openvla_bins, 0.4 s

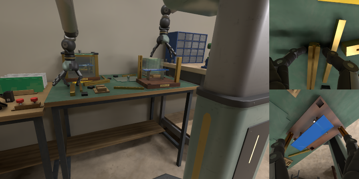R 201 -258 1011, -8 98 17, 94 13 -31, 126, tips 0 -76 145, 23 102 129, 0 74 147, -23 102 129. L -393 -37 846, -3 96 29, 91 -9 40, 34, tips 0 27 145, 23 -103 129, 0 -25 146, -23 -99 132. Base. Camera 1027, 3 -96 -29

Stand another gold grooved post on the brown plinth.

128 128 128 128 128 128 254 128 128 128 128 128 128 128 128 128 128 128 128 128 129 129 128 128 128 45 128 122 128 128 128 128 128 132 128 128 128 128 128 128 128
